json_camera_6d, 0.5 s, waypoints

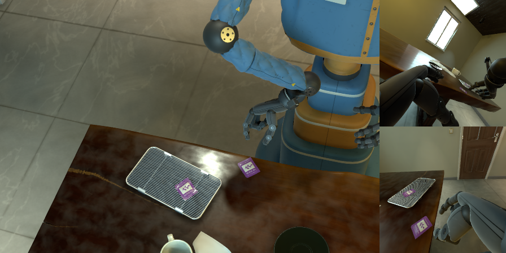R 201 32 1705, -17 93 32, -86 -30 41, 23, tips 17 19 123, 26 73 125, 6 44 75, -13 40 66. L 502 -10 1710, -93 13 33, 15 -70 70, 96, tips 17 13 122, 29 -106 123, 6 -107 125, -18 -107 121. Camera 2271, -9 -57 -82
{"right": {"position": [0.201, 0.032, 1.705], "rotation": [-0.482, 0.209, -0.851, -0.860, -0.301, 0.413], "gripper": 0.023, "thumb": [0.017, 0.019, 0.123], "index": [0.026, 0.073, 0.125], "middle": [0.006, 0.044, 0.075], "ring": [-0.013, 0.040, 0.066]}, "left": {"position": [0.502, -0.010, 1.710], "rotation": [-0.328, -0.702, -0.632, 0.149, -0.699, 0.700], "gripper": 0.096, "thumb": [0.017, 0.013, 0.122], "index": [0.029, -0.106, 0.123], "middle": [0.006, -0.107, 0.125], "ring": [-0.018, -0.107, 0.121]}}

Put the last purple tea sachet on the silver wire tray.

{"right": {"position": [0.178, 0.108, 1.709], "rotation": [-0.517, 0.270, -0.812, -0.841, -0.338, 0.423], "gripper": 0.023, "thumb": [0.017, 0.019, 0.123], "index": [0.026, 0.073, 0.125], "middle": [0.006, 0.044, 0.074], "ring": [-0.013, 0.040, 0.066]}, "left": {"position": [0.502, -0.010, 1.710], "rotation": [-0.328, -0.703, -0.631, 0.149, -0.698, 0.700], "gripper": 0.096, "thumb": [0.017, 0.013, 0.122], "index": [0.029, -0.106, 0.124], "middle": [0.006, -0.107, 0.125], "ring": [-0.018, -0.107, 0.121]}}
